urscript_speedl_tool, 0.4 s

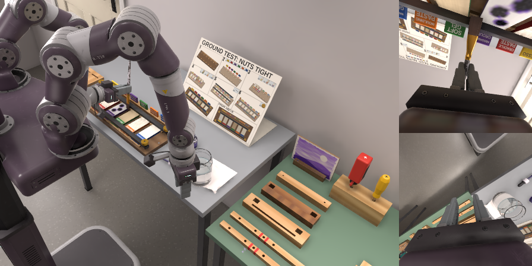R -31 826 663, 0 100 0, -35 0 94, 36. L -283 885 1232, 71 24 66, -70 11 71, 11. Base. Camera 1828, 1 68 74, 100 -2 0

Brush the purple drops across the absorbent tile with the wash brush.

speedl(in_tool([0.000, 0.000, 0.000, 0.00, 0.00, 0.00]), a=5) # right
rq_move(159) # right
speedl(in_tool([0.001, 0.025, -0.001, 0.00, 0.00, 0.00]), a=5) # left
rq_move(255) # left
set_base([0.000, 0.000, 0.000])
